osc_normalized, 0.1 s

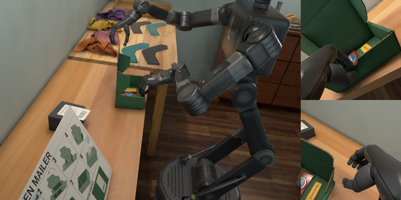R 584 -142 1031, -9 38 -92, 97 22 0, 35, tips 15 21 124, 21 71 125, 4 71 125, -12 71 122, -28 73 110. L 425 7 849, 32 0 -95, -95 -1 -32, 0, tips 15 -40 123, 19 -52 125, 5 -51 125, -13 -50 121, -29 -52 109. Base. Camera 413 1236 1580, -2 -85 -53, -99 -6 13

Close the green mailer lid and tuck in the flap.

[-0.005, 0.081, 0.101, -0.098, -0.025, 0.015, 0.55, 0.000, 0.011, 0.000, 0.001, 0.014, 0.001, 0.000, 0.014, 0.001, 0.000, -0.017, 0.000, -0.001, -0.015, 0.002, 0.000, 0.000, 0.000, 0.000, 0.000, 0.000, 1.00, 0.000, 0.000, 0.000, 0.000, -0.012, 0.005, 0.002, -0.013, 0.008, 0.000, 0.000, 0.000, 0.000, 0.000, 0.000, 0.000, 0.000, 0.000]
